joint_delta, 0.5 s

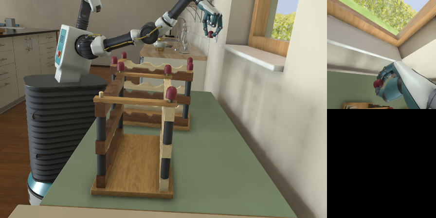R joints 120 37 40 -20 -106 6, 491 -649 416, -1 2 -100, 54 -84 -2, 18, tips 15 29 124, 25 63 126, 6 61 125, -10 38 59, -21 39 53. Torso joints 157. Base. Camera -316 -1596 455, 50 81 -32, 86 -51 7

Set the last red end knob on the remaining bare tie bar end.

R578495476489482432485t502513496i498491497m500495498r499500500l501500500 B500500500
